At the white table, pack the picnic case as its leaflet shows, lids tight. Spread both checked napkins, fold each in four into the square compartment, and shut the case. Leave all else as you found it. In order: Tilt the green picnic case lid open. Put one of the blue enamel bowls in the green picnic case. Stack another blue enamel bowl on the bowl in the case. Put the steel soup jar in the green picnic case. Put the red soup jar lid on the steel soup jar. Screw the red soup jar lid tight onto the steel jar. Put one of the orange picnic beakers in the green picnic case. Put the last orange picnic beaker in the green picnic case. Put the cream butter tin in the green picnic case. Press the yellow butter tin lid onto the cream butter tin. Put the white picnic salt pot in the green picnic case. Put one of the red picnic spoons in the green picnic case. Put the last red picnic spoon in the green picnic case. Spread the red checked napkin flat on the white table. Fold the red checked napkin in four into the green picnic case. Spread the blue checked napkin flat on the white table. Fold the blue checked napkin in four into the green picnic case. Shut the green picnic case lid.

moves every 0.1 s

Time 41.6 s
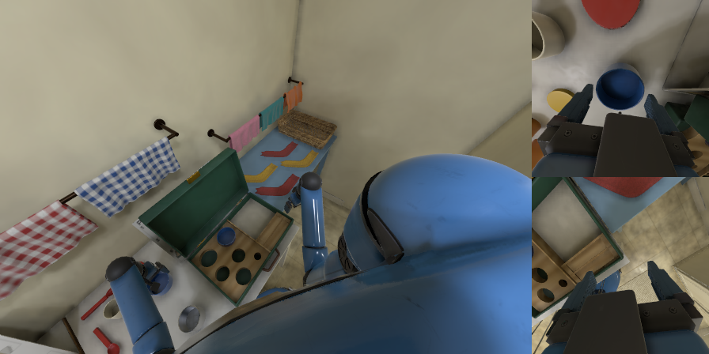C550 R534686359492599515587500549094e540658276 L382719286500600499558500582094e437657228 E471551

L499501500
hold
L500500500
hold
L500502500501501500500
L500504500
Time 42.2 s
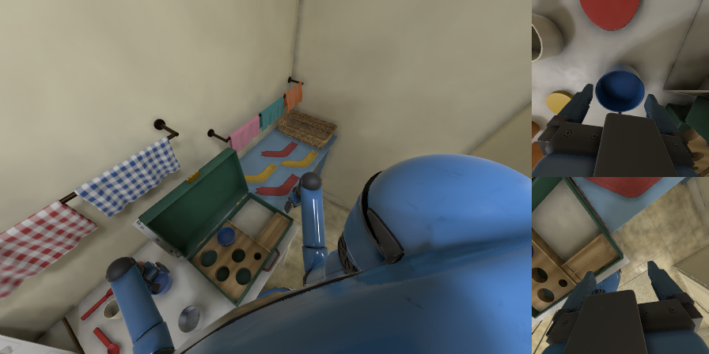C550 R534686359492599515587500549094e539658276 L382720286500600500558500581094e437657228 E471551

L500505499
L500505500
L501506500
L500505500
L500505500
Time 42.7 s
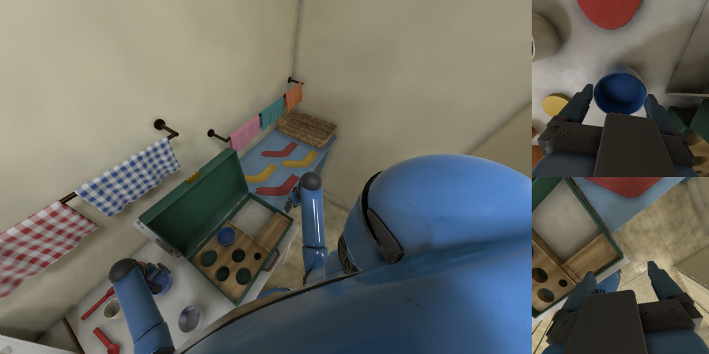C550 R534686359492599515587500549094e540658276 L382723286500600500558500581094e437657228 E471551

L500505500
L500505500
L500504500
L500503500
L500502500
